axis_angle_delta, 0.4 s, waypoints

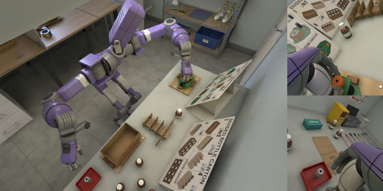R 419 -619 177, 0 0 -100, 57 -82 0, 40, tips 15 20 125, 23 74 125, 6 74 125, -10 40 66. L 545 197 94, 1 1 -100, -74 67 0, 17, tips 15 -31 124, 23 -65 125, 5 -60 124, -10 -42 56. Base. Camera 794 -569 935, -38 46 -81, 80 60 -3

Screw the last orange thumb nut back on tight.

right position: 0.0 0.0 0.0; thumb: 0.0 0.0 0.0; index: 0.0 0.0 0.0; middle: 0.0 -0.1 0.0; ring: 0.0 0.0 0.0
left position: -0.1 0.0 -0.1; rotation: -0.01 0.02 -1.00 46.9; gripper: 0.2; thumb: 0.2 -2.4 -0.9; index: -0.2 1.5 -0.5; middle: 0.0 0.9 -0.4; ring: 0.0 0.0 0.0
base: 0.0 0.0 0.0
